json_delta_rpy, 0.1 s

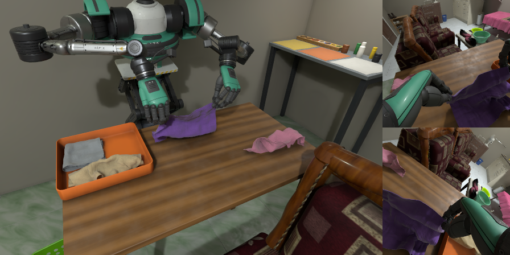R 526 -121 138, -11 10 -99, 99 0 -11, 0, tips 15 42 123, 20 55 125, 4 55 125, -13 50 121, -27 52 110. L 523 83 140, -11 -42 -90, -99 1 12, 0, tips 14 -41 126, 22 -50 126, 4 -50 126, -13 -47 122, -28 -49 109. Base. Camera 1140 -333 541, -73 38 -56, 46 89 1

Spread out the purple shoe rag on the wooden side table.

{"right": {"position": {"x": 7.3, "y": 0.6, "z": -8.0}, "rotation": {"roll": -0.1, "pitch": 0.4, "yaw": -0.5}}, "left": {"position": {"x": 6.3, "y": 0.1, "z": -8.0}, "rotation": {"roll": 0.6, "pitch": 0.5, "yaw": -0.1}}}
